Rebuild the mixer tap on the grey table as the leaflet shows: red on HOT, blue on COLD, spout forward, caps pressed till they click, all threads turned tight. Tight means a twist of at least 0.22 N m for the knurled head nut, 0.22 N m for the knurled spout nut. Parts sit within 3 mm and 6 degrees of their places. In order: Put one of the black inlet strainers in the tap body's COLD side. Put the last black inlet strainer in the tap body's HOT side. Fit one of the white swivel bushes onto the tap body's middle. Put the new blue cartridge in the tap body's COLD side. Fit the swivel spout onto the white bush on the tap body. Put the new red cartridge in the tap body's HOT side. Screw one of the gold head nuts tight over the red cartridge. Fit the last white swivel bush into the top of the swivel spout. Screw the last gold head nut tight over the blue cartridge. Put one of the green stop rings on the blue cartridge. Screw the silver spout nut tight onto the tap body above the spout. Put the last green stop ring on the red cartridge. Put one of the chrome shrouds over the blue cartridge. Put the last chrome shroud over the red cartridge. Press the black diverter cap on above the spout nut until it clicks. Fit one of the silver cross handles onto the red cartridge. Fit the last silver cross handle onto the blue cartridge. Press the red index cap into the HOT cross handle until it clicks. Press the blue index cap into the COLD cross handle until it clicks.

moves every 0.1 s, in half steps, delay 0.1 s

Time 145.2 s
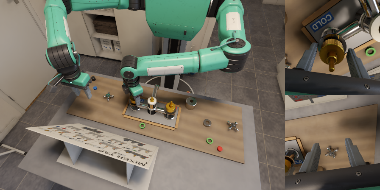C554 R430638353501600500404500530047e403575442 L482661363500600500561500421056e575595362

L502498500500386500500
L502498502500386500500
L504498502500384500500e494492501
L504498502500384500500
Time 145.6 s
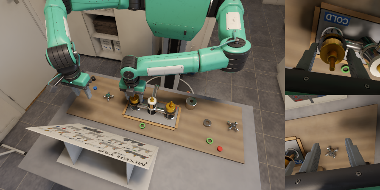C554 R430638353501600500404500530047e403575442 L482661363500600500600500497056e575593362

L502496502500384500500
L502498500498384500500
L502498500498384500500
L502498502500384500500
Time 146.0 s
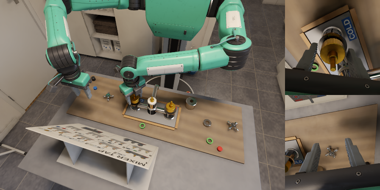C554 R430638353501600500404500530047e403575442 L482661363500600499565501576056e575592362

L504498502500386500500
L504498502500386500500
L502498502500384500500
L502498502498384500500e494488503
